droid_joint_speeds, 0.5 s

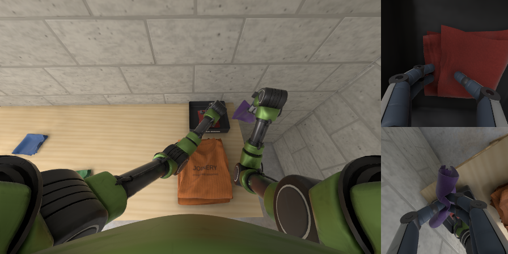R joints 13 16 127 -6 -90 -167, 565 -340 222, 26 0 -97, -86 45 -23, 0, tips 0 -5 141, 12 7 144, -12 7 144. L joints -38 35 64 -27 -67 -137, 615 -144 23, 1 0 -100, 100 2 1, 38, tips 0 28 145, 12 -27 146, -12 -27 147. Torso joints 580. Base. Head 0 58. Camera 103 -2 771, 53 0 -85, 0 -100 0

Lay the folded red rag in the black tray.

[0.00, 0.00, 0.00, 0.00, 0.00, 0.00, 1.00, 0.000, 0.000, 0.000, 0.000, 0.000, 0.000, 0.000, 0.000, 0.000, -0.01, -0.02, 0.03, 0.00, -0.01, 0.00, 0.91, 0.000, -0.036, -0.011, 0.000, 0.033, -0.008, 0.000, 0.033, -0.008, 0.000, 0.000, 0.000, 0.000, 0.00, 0.00]
